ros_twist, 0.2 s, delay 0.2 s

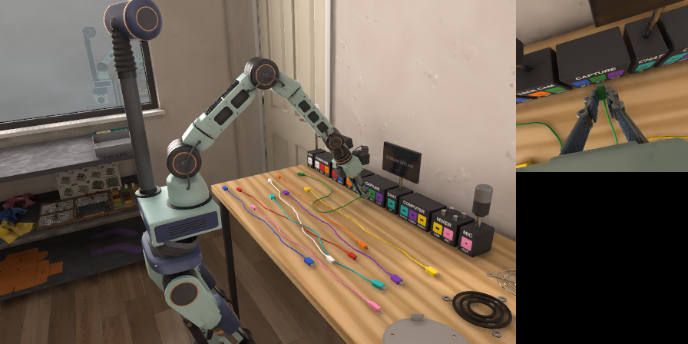R 685 -84 53, 51 -1 -86, -1 -100 1, 18. Base. Camera -215 -1141 685, 37 85 -36, 90 -42 -6

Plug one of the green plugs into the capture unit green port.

twist: {linear: {x: 0.024, y: -0.001, z: 0.000}, angular: {x: 0.00, y: 0.00, z: 0.00}}
gripper: {position: 0.000}
cmd_vel: {linear: {x: 0.000, y: 0.000}, angular: {z: 0.00}}
